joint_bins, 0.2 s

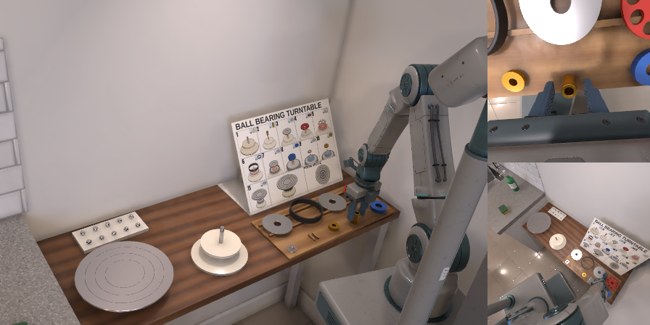R joints 10 35 -2 122 3 22 -31, 472 -87 45, 1 0 -100, 27 -96 0, 42. Torso joints 536. Base. Camera -618 807 1060, 77 -34 -54, -34 -93 10

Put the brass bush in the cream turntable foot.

128 128 128 128 128 128 128 37 128 128 128 128
